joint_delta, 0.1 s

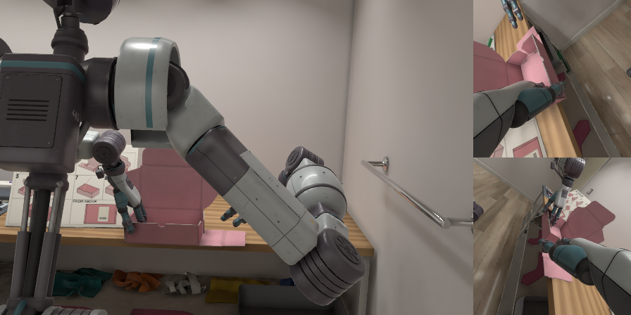R joints -2 43 31 123 84 -82 -62, 436 -443 871, 16 0 -99, 41 91 7, 45, tips 89 108 107, 45 169 128, 8 178 139. L joints 94 35 -95 128 48 -82 14, 498 20 858, 19 49 -85, -27 86 44, 29, tips 89 -108 107, 43 -152 141, 8 -162 149. Torso joints 475. Base. Camera -930 -379 1329, 98 1 -17, 2 -100 3

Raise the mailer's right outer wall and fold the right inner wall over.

R469440552453560512432492t500500500i499490508m500494504 L505478488474523468494499t500500500i500500500m504502501 B500500500
